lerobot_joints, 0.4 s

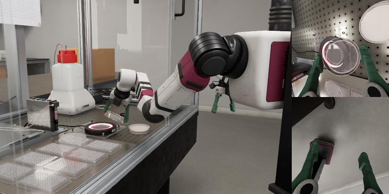R joints 53 7 63 12 -113 13, 562 -212 72, 0 0 -100, 0 -100 0, 100. L joints 38 20 80 12 -86 148, 614 337 85, 52 8 -85, -51 -76 -39, 91. Torso joints 766. Camera -552 635 391, 92 -35 -19, -35 -94 1
{"right_j1.pos": 52.6, "right_j2.pos": 6.5, "right_j3.pos": 63.2, "right_j4.pos": 11.6, "right_j5.pos": -113.3, "right_j6.pos": 13.3, "right_grip.pos": 100, "left_j1.pos": 37.9, "left_j2.pos": 19.7, "left_j3.pos": 79.9, "left_j4.pos": 12.3, "left_j5.pos": -86.1, "left_j6.pos": 147.9, "left_grip.pos": 91, "t1.pos": 765.7}

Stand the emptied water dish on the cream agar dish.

{"right_j1.pos": 52.6, "right_j2.pos": 6.5, "right_j3.pos": 63.2, "right_j4.pos": 11.5, "right_j5.pos": -113.3, "right_j6.pos": 13.3, "right_grip.pos": 100, "left_j1.pos": 35.5, "left_j2.pos": 19.0, "left_j3.pos": 84.3, "left_j4.pos": 33.9, "left_j5.pos": -84.9, "left_j6.pos": 153.8, "left_grip.pos": 81, "t1.pos": 765.7}
